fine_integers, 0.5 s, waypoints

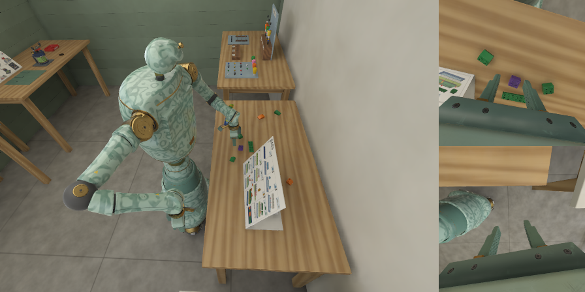R 283 -432 178, 0 -1 -100, 48 -88 1, 50. L 348 193 96, 7 -1 -100, -29 96 -3, 49. Base. Camera 582 -706 1087, -24 62 -74, 95 32 -3
28256,-43218,17756,30388,7700,38,4998,34840,19334,9561,-4507,30446,-306,4859,0,0,0

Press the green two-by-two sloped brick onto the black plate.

28250,-43227,17764,30393,7700,51,4998,36623,11284,4760,2584,31321,-212,4858,-7,-1,3
